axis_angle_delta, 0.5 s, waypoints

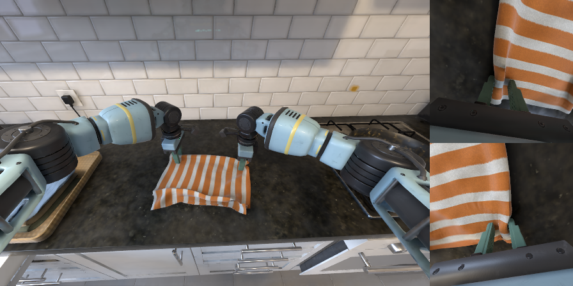R 557 -105 924, -3 4 -100, 99 -13 -4, 28. L 592 152 924, -3 -3 -100, -99 13 3, 28. Base. Head 0 42. Camera 142 0 1410, 74 0 -67, 0 -100 0

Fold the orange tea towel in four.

right position: 0.5 -0.1 -0.2; rotation: 0.05 -0.99 0.13 0.3; gripper: 1.9
left position: 0.5 0.0 -0.1; rotation: -0.12 0.37 -0.92 0.1; gripper: 1.9
